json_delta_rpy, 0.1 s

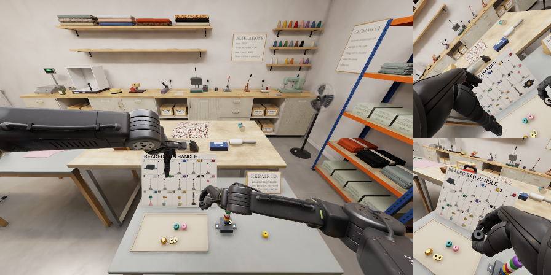R 476 5 241, -4 50 -87, 100 6 0, 20, tips 13 23 104, 20 56 105, 5 55 105, -8 34 49, -18 34 44. L 502 113 424, 0 0 -100, -100 0 0, 81, tips 13 10 103, 18 -89 104, 3 -90 105, -11 -90 102, -24 -88 86. Base. Camera 145 -1 735, 86 -2 -51, -2 -100 0

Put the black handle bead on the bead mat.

{"right": {"position": {"x": -2.7, "y": 10.3, "z": -21.1}, "rotation": {"roll": -0.1, "pitch": -0.2, "yaw": 0.7}, "grip": 0.06, "ring": {"ring_x": -0.9, "ring_y": 1.2, "ring_z": -1.1}}}
